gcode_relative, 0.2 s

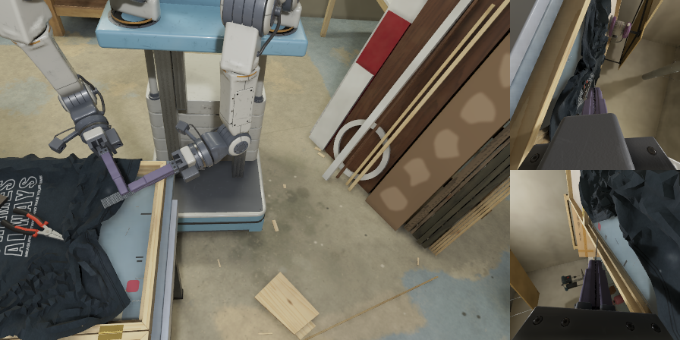R 727 -175 87, 81 47 -34, -39 1 -92, 0. L 722 -150 90, 43 -88 -19, 40 -1 92, 2. Camera 1173 7 702, -63 13 -77, 9 99 10

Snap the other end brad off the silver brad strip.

T1 G91 G1 X0.0 Y0.0 Z0.0 A0.0 B0.0 C0.0 S0.0
T2 G91 G1 X-0.6 Y1.9 Z0.0 A0.0 B0.0 C0.0 S0.0
